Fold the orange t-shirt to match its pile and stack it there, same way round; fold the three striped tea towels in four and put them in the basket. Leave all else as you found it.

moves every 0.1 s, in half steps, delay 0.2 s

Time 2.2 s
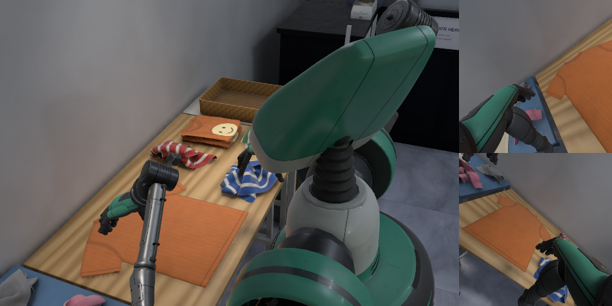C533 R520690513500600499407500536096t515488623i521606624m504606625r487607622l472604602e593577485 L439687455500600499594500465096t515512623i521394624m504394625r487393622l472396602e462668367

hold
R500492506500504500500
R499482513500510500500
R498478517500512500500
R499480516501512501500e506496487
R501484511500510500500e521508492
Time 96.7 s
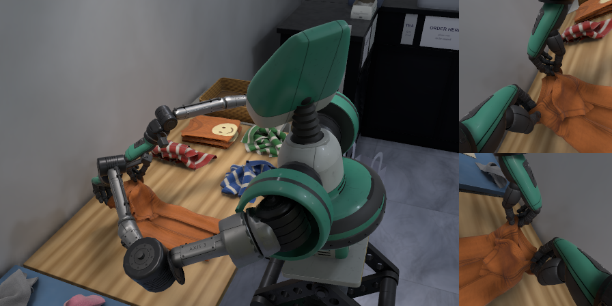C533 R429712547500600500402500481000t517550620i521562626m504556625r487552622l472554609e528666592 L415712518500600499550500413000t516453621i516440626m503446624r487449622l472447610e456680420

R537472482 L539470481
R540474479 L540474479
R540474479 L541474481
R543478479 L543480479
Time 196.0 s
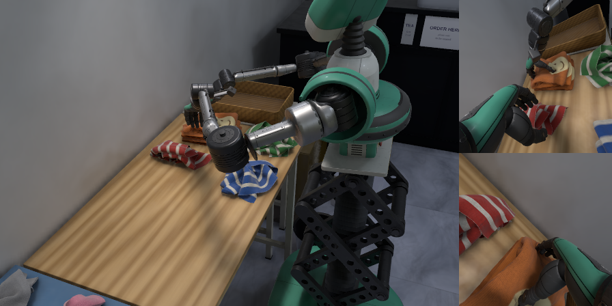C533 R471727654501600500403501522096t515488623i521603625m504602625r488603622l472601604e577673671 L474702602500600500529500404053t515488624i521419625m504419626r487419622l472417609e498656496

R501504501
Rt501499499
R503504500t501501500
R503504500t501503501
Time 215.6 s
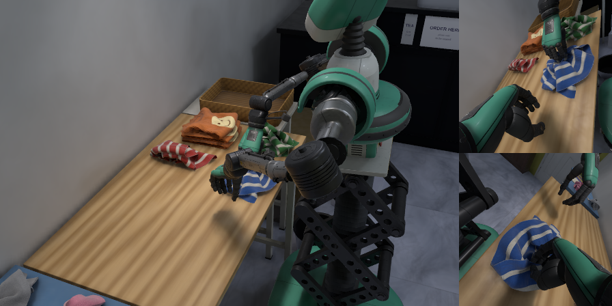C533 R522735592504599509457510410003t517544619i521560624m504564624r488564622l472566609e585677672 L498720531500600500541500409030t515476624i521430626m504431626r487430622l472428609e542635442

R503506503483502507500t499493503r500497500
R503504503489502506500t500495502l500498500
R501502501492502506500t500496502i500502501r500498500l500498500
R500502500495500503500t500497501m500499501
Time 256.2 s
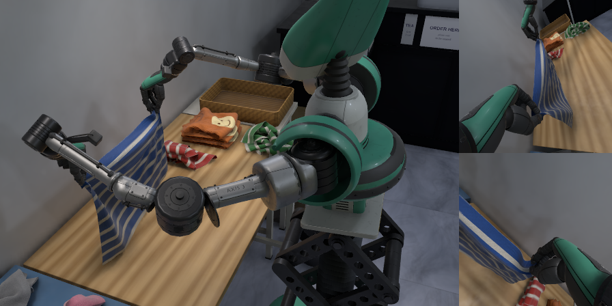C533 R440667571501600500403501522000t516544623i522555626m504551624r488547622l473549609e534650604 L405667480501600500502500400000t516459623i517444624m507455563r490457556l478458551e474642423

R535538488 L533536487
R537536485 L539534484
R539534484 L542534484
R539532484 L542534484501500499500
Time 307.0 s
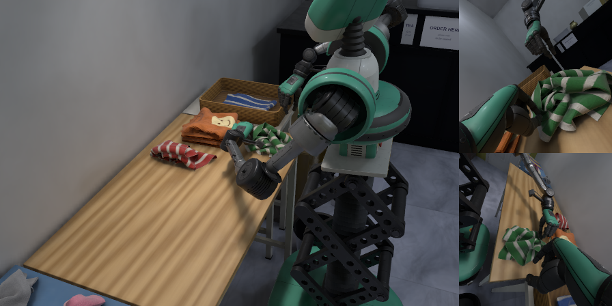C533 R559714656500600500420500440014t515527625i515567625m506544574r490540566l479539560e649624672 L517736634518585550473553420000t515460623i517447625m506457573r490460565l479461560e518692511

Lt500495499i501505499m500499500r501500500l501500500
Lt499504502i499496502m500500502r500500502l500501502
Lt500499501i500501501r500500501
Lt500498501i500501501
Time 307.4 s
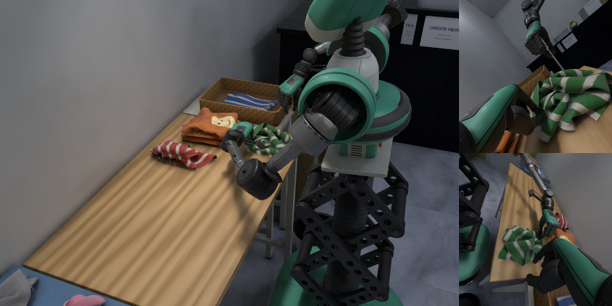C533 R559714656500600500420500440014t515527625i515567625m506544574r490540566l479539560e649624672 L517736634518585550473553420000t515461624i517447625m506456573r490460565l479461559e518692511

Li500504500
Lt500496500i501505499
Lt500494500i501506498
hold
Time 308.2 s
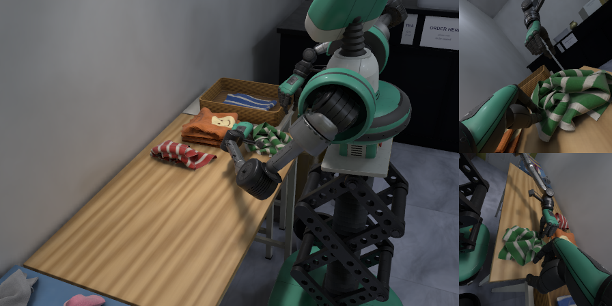C533 R559714656500600500420500440014t515527625i515567625m506544574r490540566l479539560e649624672 L517736634518585550473553420000t515458625i517447626m506457574r490460566l479461560e518692512

Lt506462480m500500497r500500497l501500497
Lt507463480m500500497r500500497l501500497
Li507535478m500500497r500500497
Lt511471485i505522484m500500497r500500497l500500498
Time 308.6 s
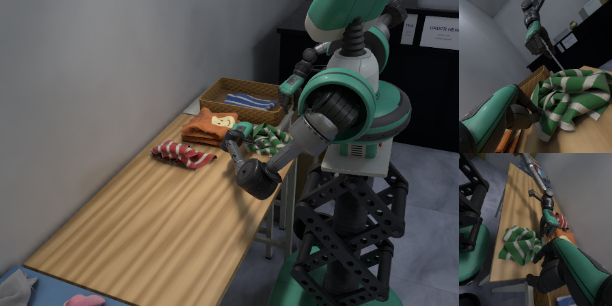C533 R559714656500600500420500440014t515527625i515567625m506544574r490540566l479539560e649624672 L517736634518585550473553420000t508447621i519463620m506455570r490460562l480461556e518692512

Lt507511504i498485506r500499498l500499499
Lt506512504m500502500r499499501l499499501
Lt506510502i498486505m500502502r499499504l500500503
Lt506508502i499489504m500501504r500500505l500500504
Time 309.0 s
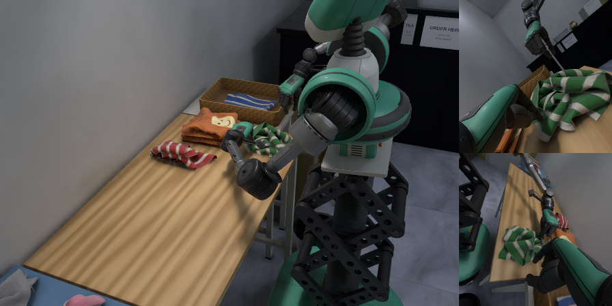C533 R559714656500600500420500440014t515527625i515567625m506544574r490540566l479539560e649624672 L517736634518585550473553420000t508450622i519459622m506455569r490459560l479460554e518692512

Lm500500504
Lt506503501i501493503m500500501r500500501l500500501
L499494499496496502500t506505501i501493502
L498486496495492503500t505513502i500485504m500500501r500500501
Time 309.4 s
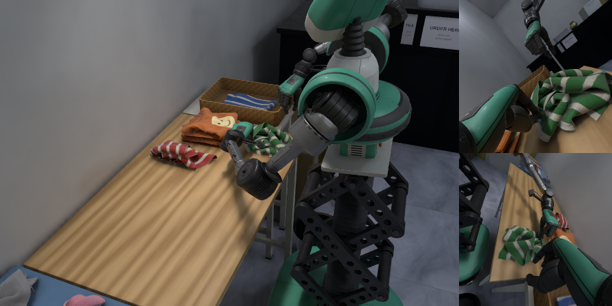C533 R559714656500600500420500440014t515527625i515567625m506544574r490540566l479539560e649624672 L517736634517585550473553420000t508452621i519457623m506456572r490459564l479460558e518692512

L497478492490486502500t503521503i499477505m500500502l500500501
L495474490486478501500t503521502i499477504r500500502e450444484
L497478495484476497500t502513501i498487501
L500486500484474491500i499495499
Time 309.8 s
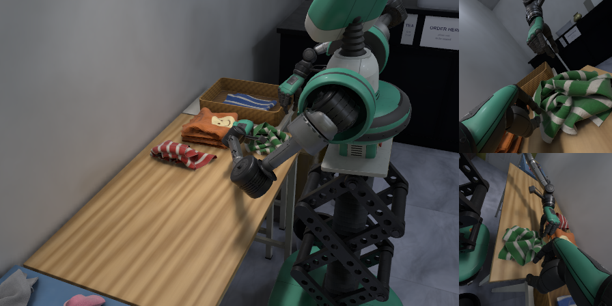C533 R559714656500600500420500440014t515527625i515567625m506544574r490540566l479539560e649624672 L516731632510589545483546413010t512471623i518435627m506456574r490459566l478461559e511685508

L502492504484474488500i498498499
L497492506485472487500t501500501
L496494504484472488500t501499501i498500500
L496494504484472488500i499501500
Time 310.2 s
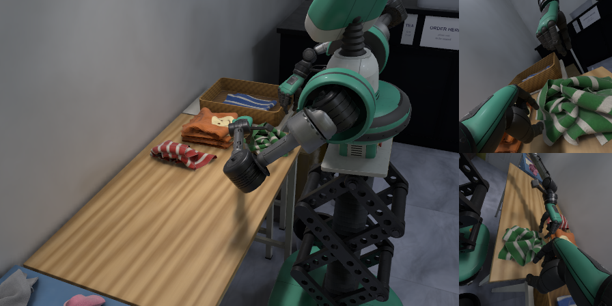C533 R559714656500600500420500440014t515527625i515567625m506544574r490540566l479539560e649624672 L516730632510592537501537407015t513474623i517432626m506456574r490459566l478461559e510684509

L496494504484472488500
L496496504484474488500t501499500
L497494506484474488500
L496494504484472488500i499500499
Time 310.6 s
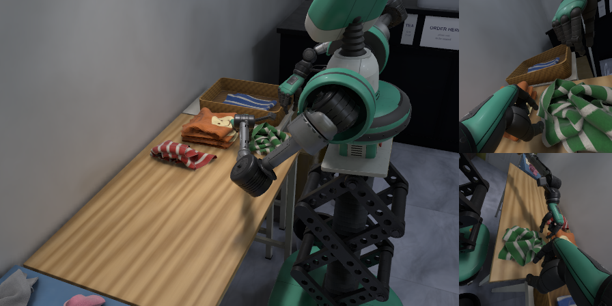C533 R559714656500600500420500440014t515527625i515567625m506544574r490540566l479539560e649624672 L515729633512595528523525406013t514473624i516433626m506456574r490459566l478461559e515689512

L497494503482472490500e507502525
L497496503482474490500i499500500
L497494506485476489500
L499496504487478491500
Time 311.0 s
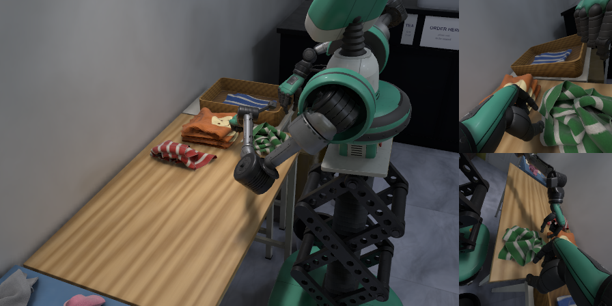C533 R559714656500600500420500440014t515527625i515567625m506544574r490540566l479539560e649624672 L514728633516597519543510411013t514473624i515433625m506456574r490459566l478461559e517690517

L497498503490484493500
L499498501493488496500
L499498501
L500498500499498499500
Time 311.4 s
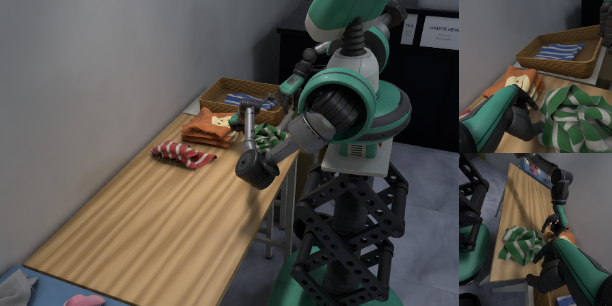C533 R559714656500600500420500440014t515527625i515567625m506544574r490540566l479539560e649624672 L514728634519597514555501417013t514473624i515433626m506456574r490459566l478461559e518690522

hold
hold
L502502504499496501500
L505506510499494501500
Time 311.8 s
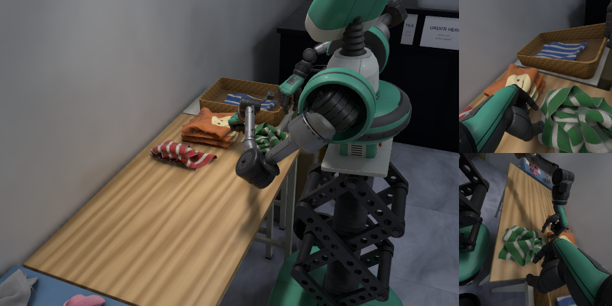C533 R559714656500600500420500440014t515527625i515567625m506544574r490540566l479539560e649624672 L514727634520597513556500417013t514473624i515433626m506456574r490459566l478461559e518690522

L506512514499490501500
L507516517499486501500
L508518518497484503500
L508518515497486503500
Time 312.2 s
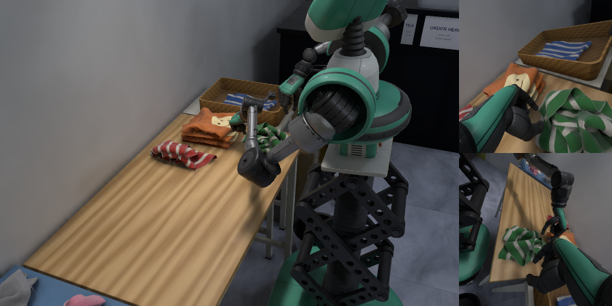C533 R559714656500600500420500440014t515527625i515567625m506544574r490540566l479539560e649624672 L515730637518597514562500422013t514473624i515433626m506456574r490459566l478461559e520691526

L505520510
L501522501i500501499
L499522499
L499520499
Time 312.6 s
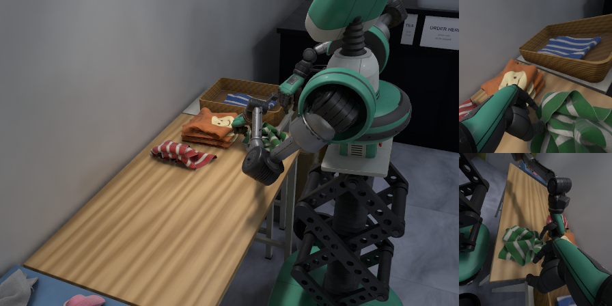C533 R559714656500600500420500440014t515527625i515567625m506544574r490540566l479539560e649624672 L516734639516598513567499426013t514473624i515433626m506456574r490459566l478461559e523693528

L500516500
L501510499
L501504499
L500502500t501495499i501504499r500500499
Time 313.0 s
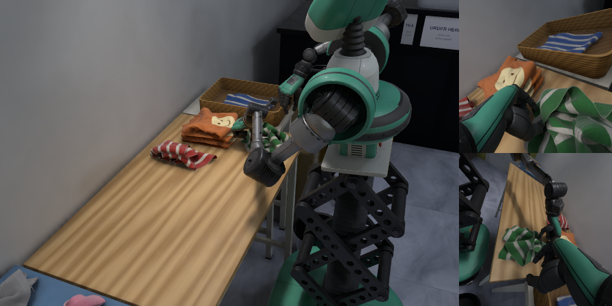C533 R559714656500600500420500440014t515527625i515567625m506544574r490540566l479539560e649624672 L516738639516598513567500425012t514473624i515434625m506456574r490459566l478461559e524694528

Lt502488497i502512497m500500497r500500497l501500498
Lt503481494i503518494
Lt502485496m500500497r500500497l501499497
Lt500494499i500505499m500500497r500500497
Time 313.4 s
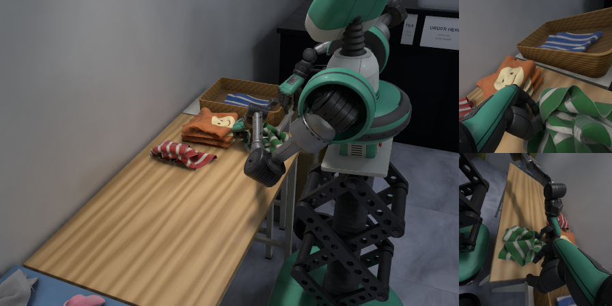C533 R559714656500600500420500440014t515527625i515567625m506544574r490540566l479539560e649624672 L516738639516598514567500425000t516462621i517445622m506456572r490459564l479460558e524694528

Lt499501501i499498501m500500497l501500498
Lt499513504i498487504m500500502r500500502l500501503
Lt499513503m500500502r500501503l500502503
hold
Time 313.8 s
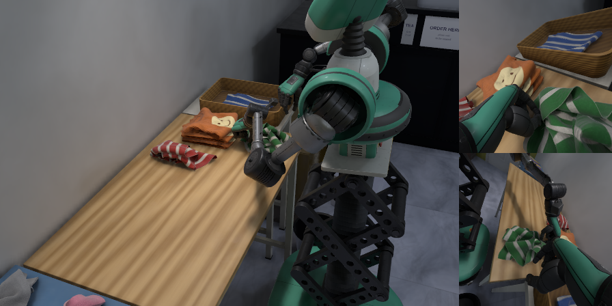C533 R559714656500600500420500440014t515527625i515567625m506544574r490540566l479539560e649624672 L516738639516598514567500425000t516461622i517445623m506456569r490460562l479460556e524694528

Lm500500502r500500502l500500502
hold
Lm500500502
Lm500500502
hold
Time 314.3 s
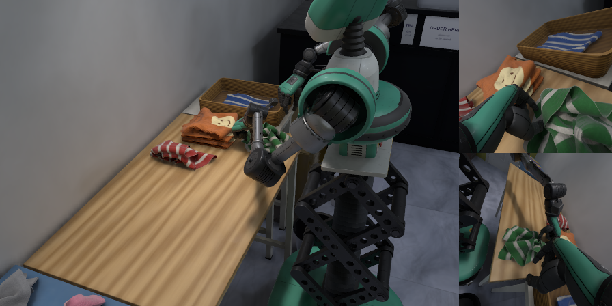C533 R559714656500600500420500440014t515527625i515567625m506544574r490540566l479539560e649624672 L516738639516598514567500425012t515472624i515435625m507456574r490460566l479461560e524694528

hold
hold
L500502500
L500500500
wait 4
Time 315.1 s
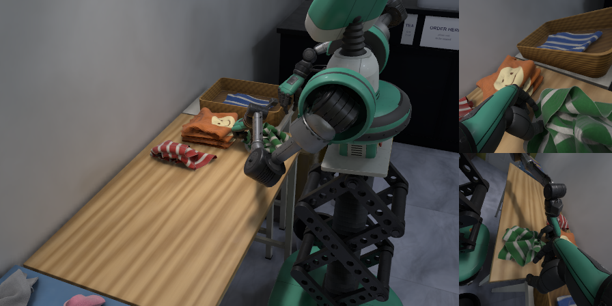C533 R559714656500600500420500440014t515527625i515567625m506544574r490540566l479539560e649624672 L516738639516598514567500425012t515472624i515434625m507456574r490460566l479461560e524694528

Lt500502500i500498500
L500502500
L500504500
L503506500
L503506500
L501506501
Li499499500
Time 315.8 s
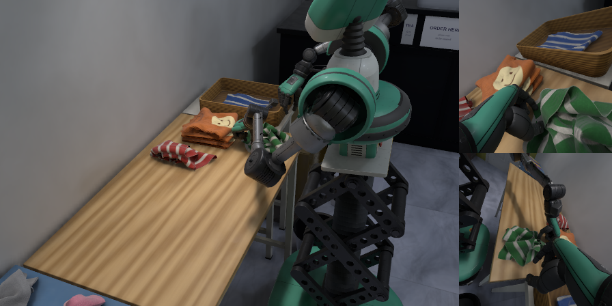C533 R559714656500600500420500440014t515527625i515567625m506544574r490540566l479539560e649624672 L516739639516598514567500425014t515473624i516433625m507456575r490460566l479461560e524694528

hold
L501506499t501498500i500501500
L503506497t501488497i501512497m500500498r500500499l500500498
Lt503477492i504523492m500500497r500500497
L503504497t504467486i506532485m500500497l501500497
L504502496t503474488i505524488m500500497r500500497l501499497
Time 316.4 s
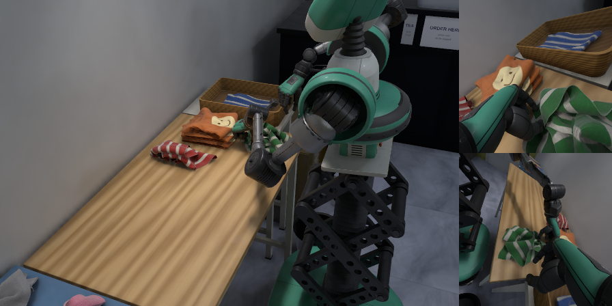C533 R559714656500600500420500440014t515527625i515567625m506544574r490540566l479539560e649624672 L517740639516598513567500425000t516459620i517448621m507456572r490460564l478461558e524694528

L504500496t502480491m500500497r500500497
L503504497t503479490i504519490m500500497r500500497l501500498
L503504497t503478490i504521490m500500497r500500497l500500498
L504506496i504522489m500500497r500500497l500500498
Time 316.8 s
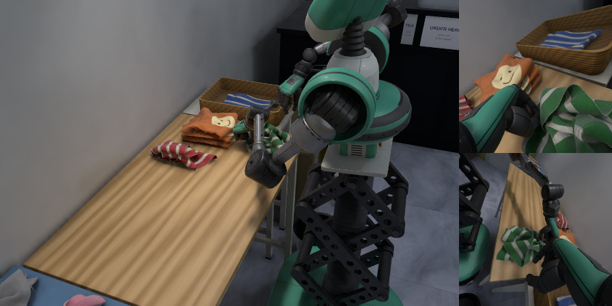C533 R559714656500600500420500440014t515527625i515567625m506544574r490540566l479539560e649624672 L517740638516598514567500425000t516457620i517448621m507456569r490460561l479460555e525694527

L504506496t504478489i505523488m500500497l500500498
L504508496t504476488i505525486m500500497r500499498l500499498
L504506496m500500497l500499498
L504506496
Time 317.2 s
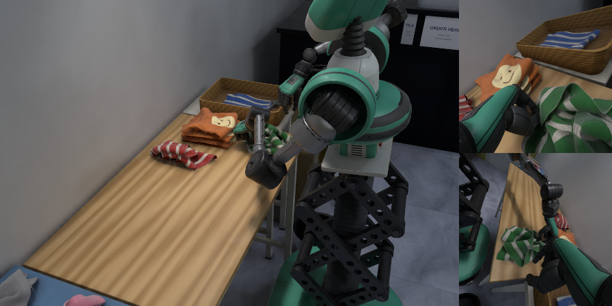C533 R559714656500600500420500440014t515527625i515567625m506544574r490540566l479539560e649624672 L518740638515598514567500425000t516456620i517448622m507456566r491460558l479460553e525695527

Lt504475487m500499498r499499499l500499499
hold
Li505526485r499499499
Lr500499499
hold
Lr500499499
hold
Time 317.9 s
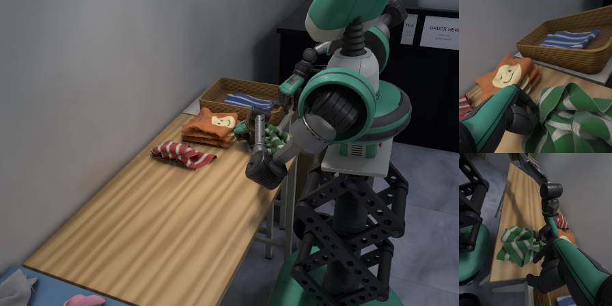C533 R559714656500600500420500440014t515527625i515567625m506544574r490540566l479539560e649624672 L518740637515598514567500425000t515456621i517448623m507455563r490457556l478458551e525695527

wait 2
L501496496
L500482494
L498464496t504475487
L497450495i505526485
L495446490499500501500
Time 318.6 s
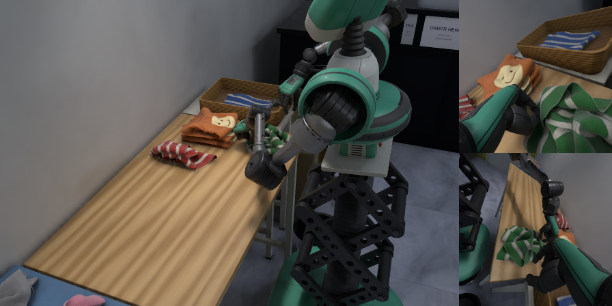C533 R559714656500600500420500440014t515527625i515567625m506544574r490540566l479539560e649624672 L518736637516598514567500425000t515456621i517448623m507455563r490457556l478458551e524694526

L495456490t501502503i499497502m499502511r500502510l501503509
L498478493t500502503
Li499499502
Lt500499501i500502501m500499503
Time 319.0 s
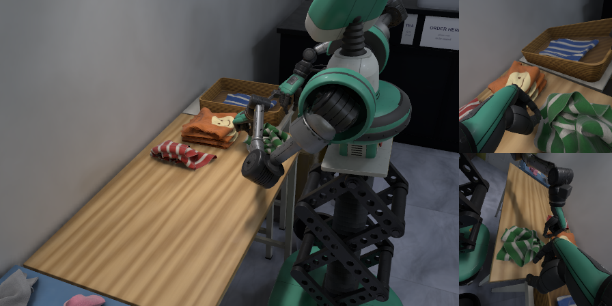C533 R559714656500600500420500440014t515527625i515567625m506544574r490540566l479539560e649624672 L517728635515598513567500426000t515458624i516445625m506457573r490460564l479462559e522693525

Lt500501500i500501500
Lt500509500i499493500
L501502501500498503500t501515500i499487500
L501504501502496504500t501517500i499485500
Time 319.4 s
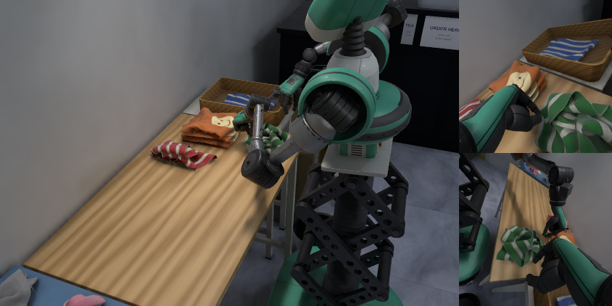C533 R559714656500600500420500440014t515527625i515567625m506544574r490540566l479539560e649624672 L517728635515598513567500426000t514460624i516445626m506456574r490459566l479462560e522693525

L503504503503496505500
L503504503502494507500t500506500
L506506503502494507500
L504506504502494507500
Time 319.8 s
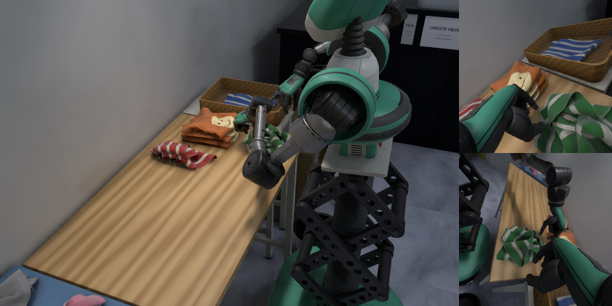C533 R559714656500600500420500440014t515527625i515567625m506544574r490540566l479539560e649624672 L517729635511598515569503428018t515476624i515430626m506456574r490459566l479462560e523694526

L504504504503496508500
L503506503502496507500
L503508503502494507500
L503510503
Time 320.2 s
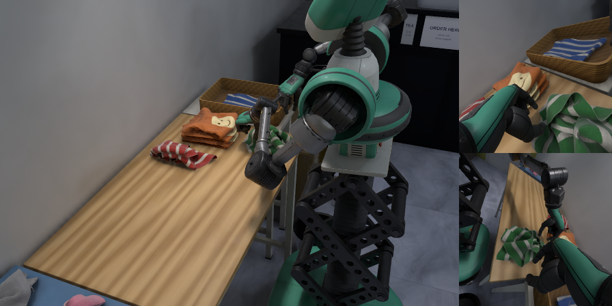C533 R559714656500600500420500440014t515527625i515567625m506544574r490540566l479539560e649624672 L518730636505599516571508430019t515477625i515430626m506456574r490459566l479462560e525695526

L501512501
L501516501
L500518503
L499518501
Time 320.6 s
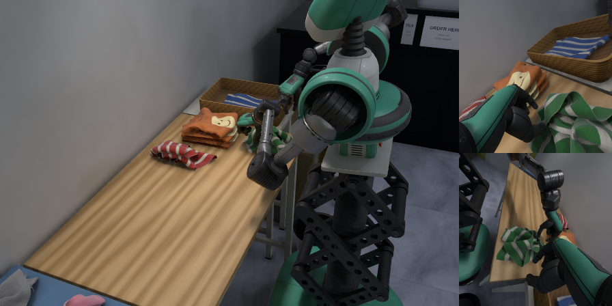C533 R559714656500600500420500440014t515527625i515567625m506544574r490540566l479539560e649624672 L518733637502599517572510432019t515477625i515430626m506456574r490459566l479462560e526696527

L500516500
L500516500
L501514501
L501510501
